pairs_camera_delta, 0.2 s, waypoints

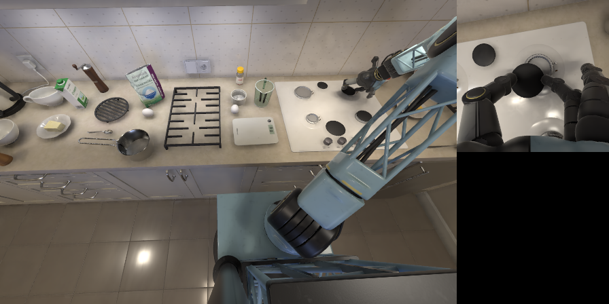R 702 -360 955, 5 -3 100, 98 18 -5, 48, tips 0 -44 175, 30 100 175, 0 27 178, -30 99 175. Base. Camera 713, 0 -49 -87

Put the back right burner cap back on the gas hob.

position x=+24 y=-17 z=+19 rotation rx=+0.1 ry=+1.3 rz=+2.0 grip=-15 thumb thumb_x=+0 thumb_y=+27 thumb_z=-7 index index_x=+0 index_y=+0 index_z=+0 middle middle_x=+0 middle_y=-42 middle_z=-22 ring ring_x=+0 ring_y=+0 ring_z=+0 | base forward=+0 left=+0 turn_left=+0.0
